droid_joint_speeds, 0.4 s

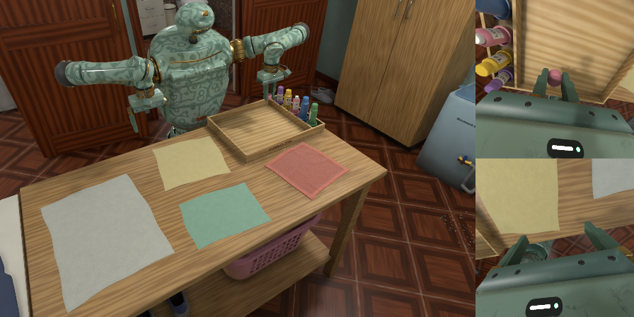R joints 157 68 -119 119 -106 120 -173, 436 -325 180, -1 0 -100, 0 -100 0, 110. L joints 137 51 -101 122 146 -110 105, 450 207 149, 1 -1 -100, 1 -100 1, 25. Torso joints 165. Base. Camera 1393 -556 795, -65 41 -64, 53 85 0

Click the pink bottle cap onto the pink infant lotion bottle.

[0.00, 0.00, 0.00, 0.00, 0.00, 0.00, 0.00, 0.00, 0.04, 0.34, -0.04, -0.17, 0.08, -0.28, -0.32, 0.86, 0.000, 0.000, 0.000, 0.000]
